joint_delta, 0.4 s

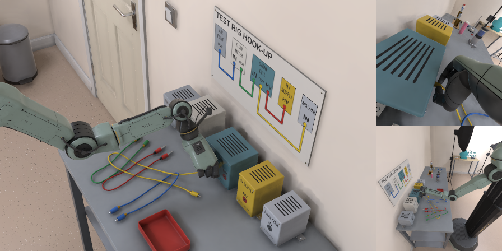R joints 15 35 65 -30 -87 88, 709 -267 44, 22 6 -97, -19 -98 -10, 1, tips 23 41 129, 24 68 132, 8 54 76, -14 52 67. Torso joints 732. Base. Camera -99 -1202 1366, 45 59 -67, 80 -60 1

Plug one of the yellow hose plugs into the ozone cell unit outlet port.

R496525455498514514499t504523486i505478484m500500500r500500500 B500500500
